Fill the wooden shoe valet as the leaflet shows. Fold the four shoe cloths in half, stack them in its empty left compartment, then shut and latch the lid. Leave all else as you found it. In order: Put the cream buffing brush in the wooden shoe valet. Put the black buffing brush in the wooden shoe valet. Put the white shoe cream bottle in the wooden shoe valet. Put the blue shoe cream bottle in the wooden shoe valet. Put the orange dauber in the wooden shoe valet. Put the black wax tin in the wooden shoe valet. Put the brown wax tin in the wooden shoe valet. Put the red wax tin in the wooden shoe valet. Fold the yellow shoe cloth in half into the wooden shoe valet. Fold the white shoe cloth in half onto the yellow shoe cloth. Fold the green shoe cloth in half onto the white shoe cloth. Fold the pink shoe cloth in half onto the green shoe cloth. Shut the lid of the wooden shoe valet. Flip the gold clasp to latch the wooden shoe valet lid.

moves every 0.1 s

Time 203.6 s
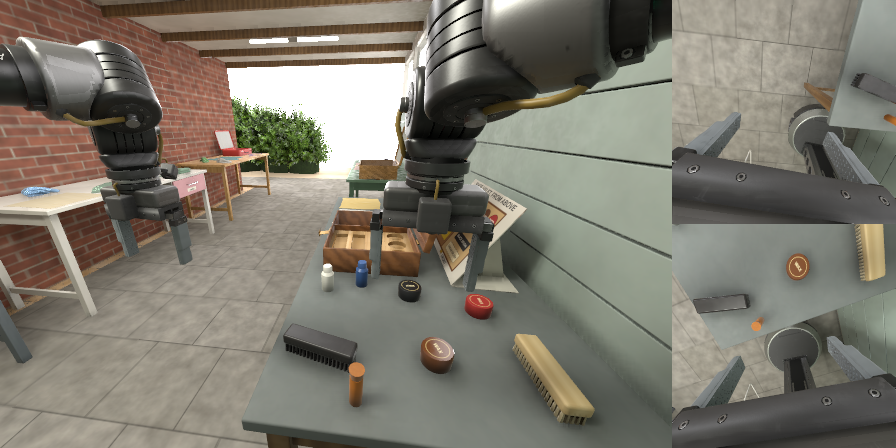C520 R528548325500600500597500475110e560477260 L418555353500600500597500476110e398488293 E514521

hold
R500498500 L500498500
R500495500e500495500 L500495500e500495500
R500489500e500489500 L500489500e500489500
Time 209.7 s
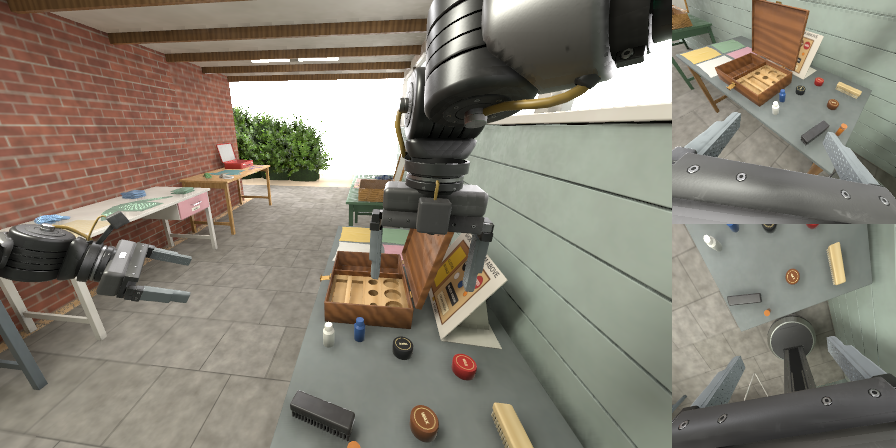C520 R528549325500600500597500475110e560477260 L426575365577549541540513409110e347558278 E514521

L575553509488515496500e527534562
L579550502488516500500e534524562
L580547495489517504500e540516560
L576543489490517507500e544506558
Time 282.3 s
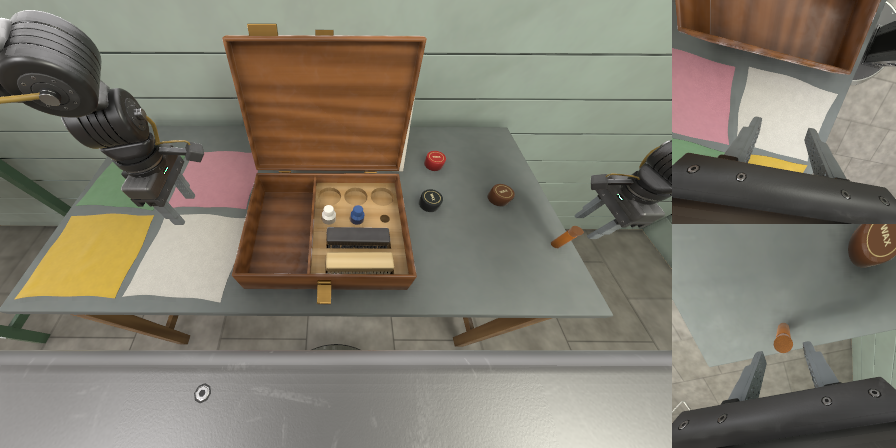C557 R655634334500600500501500600050e649540278 L418610332500600501499501400058e370518302 E500557

R499503500
R498506500
R496510499e500509501
R496513499e500512501
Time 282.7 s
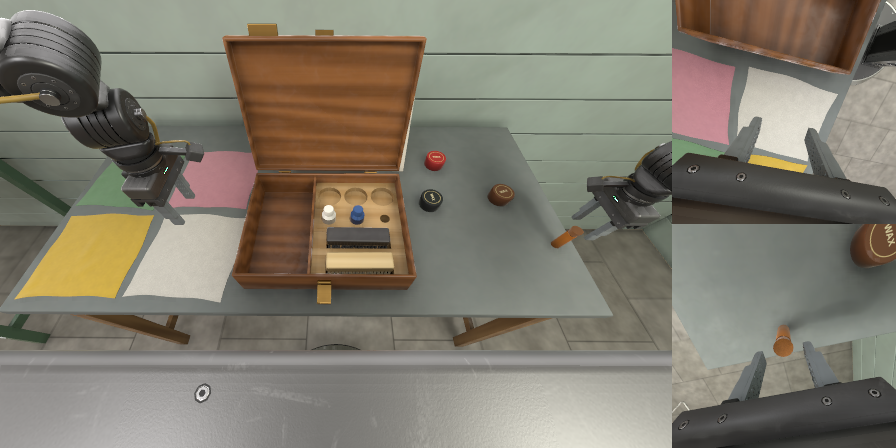C557 R654636335500600500501500600050e649542279 L418610332500600501499501400058e370518302 E500557

R497516499e500513501
R499515500e500507502
R499514500e499505503
R499514500e499506503
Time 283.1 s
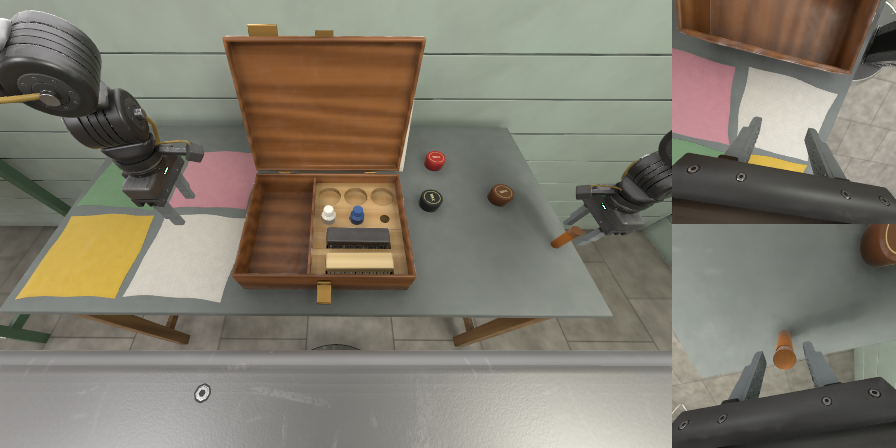C557 R653643334500600500501500600050e649546280 L418610332500600501499501400058e370518302 E500557

R500512500
R500508500
R500504500
hold
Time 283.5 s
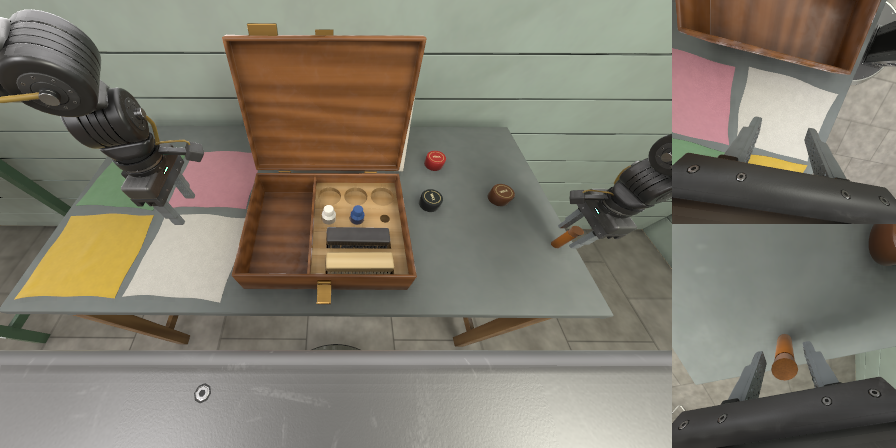C557 R653646334500600500501500600050e649547280 L418610332500600501499501400058e370518302 E500557

hold
hold
R500500500500500500494
hold
R500500500500500500494
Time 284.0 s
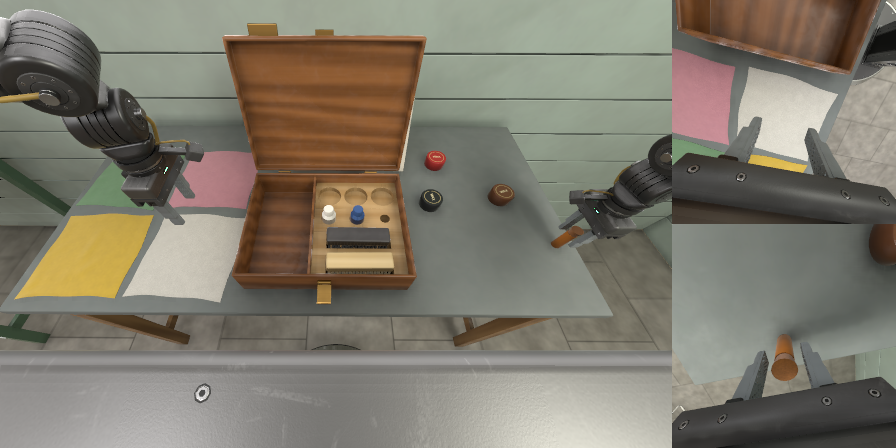C557 R653646334500600500501500600044e649547281 L418610332500600501499501400058e370518302 E500557

R500500500500500500494
hold
R500499500500500500494
hold
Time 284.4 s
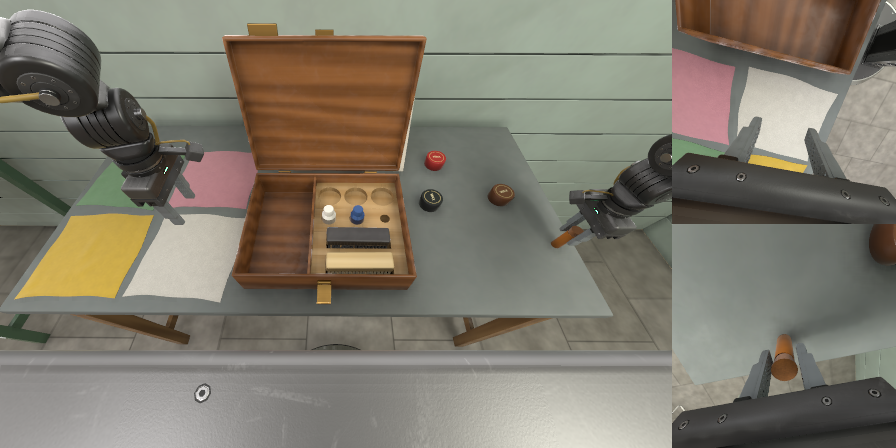C557 R654646334500600500501500600032e649547281 L418610332500600501499501400058e370518302 E500557

R500500500500500499494
hold
R500500499500500500494
hold
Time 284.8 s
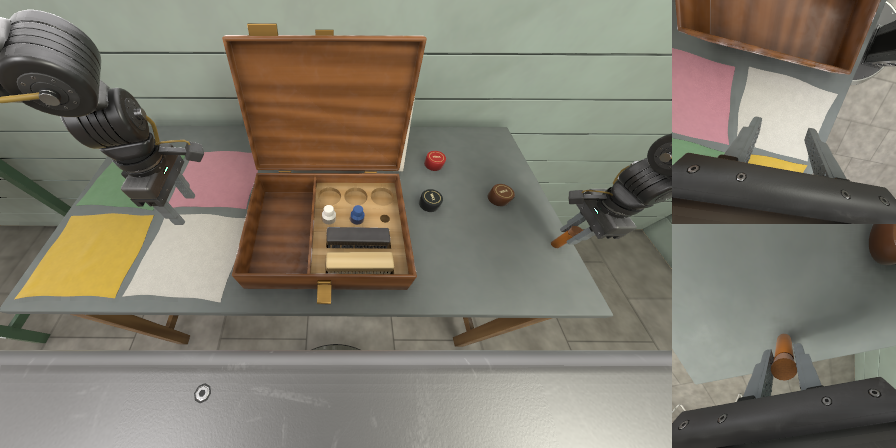C557 R654646334500600500501500600027e649547281 L418610332500600501499501400058e370518302 E500557

R500500500500500500494
hold
hold
R500494500
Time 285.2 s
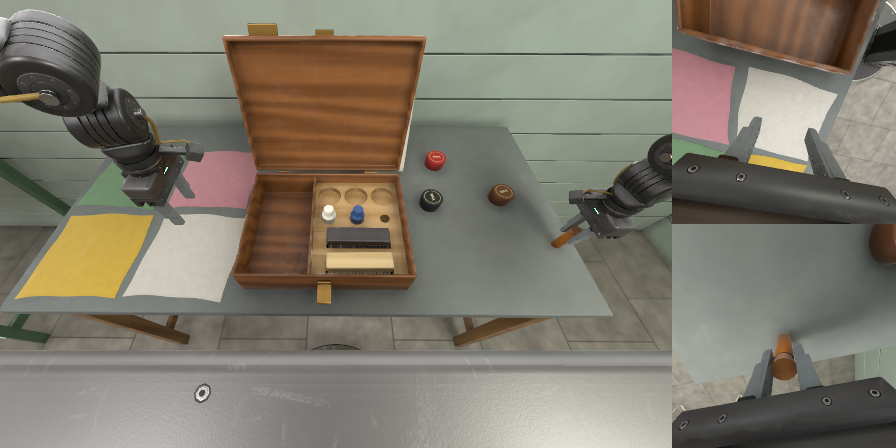C557 R654646334500600500501500600026e649547281 L418610332500600501499501400058e370518302 E500557

R500488500
R500479500
R498473500
R493469501
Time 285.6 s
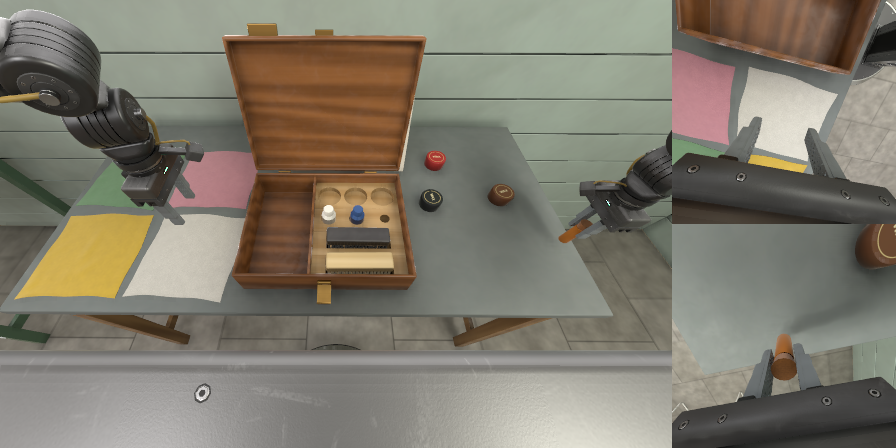C557 R653638334500600500501500600026e650544278 L418610332500600501499501400058e370518302 E500557

R488467502
R483466502
R478467503
R472471503e496486505
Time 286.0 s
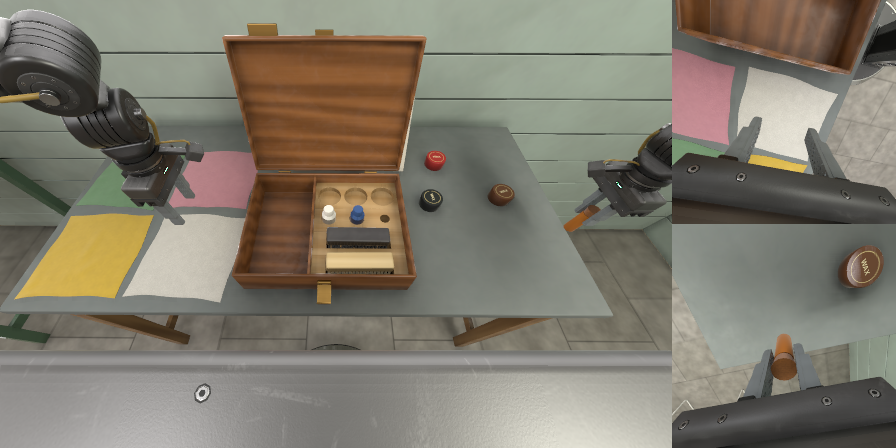C557 R646623336501600501501499600026e650539277 L418610332500600501499501400058e370518302 E500557

R465476504e494483508
R458484505e492482511
R454492505e490487515
R451498505e489493518
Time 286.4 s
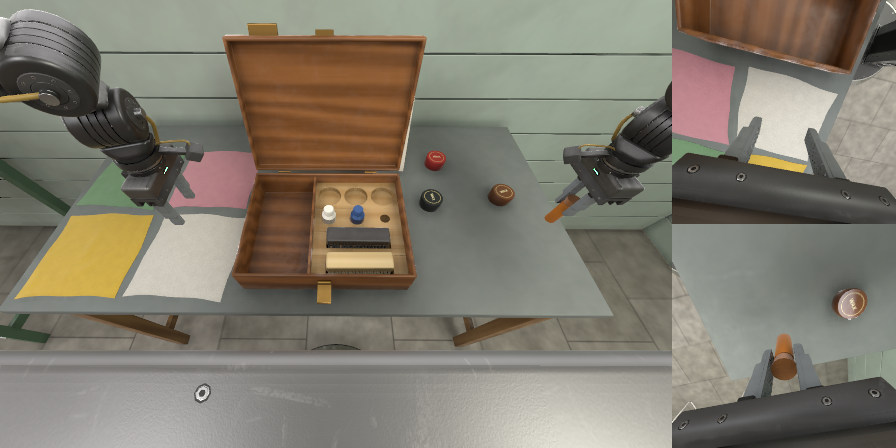C557 R628617338501600500501500600026e647533281 L418610332500600501499501400058e370518302 E500557

R451500505e488496520
R451500505e486495522
R451500505e483494524
R450500505500500501500e480490525
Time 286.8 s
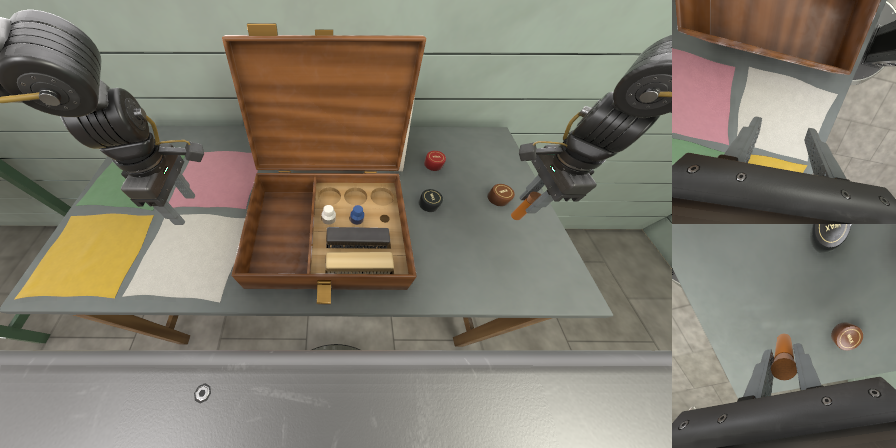C557 R611618340501600500501500600026e641531291 L418610332500600501499501400058e370518302 E500557

R450499505e477487526
R451499505e475489527
R452499505e475493526
R452500505e472496527
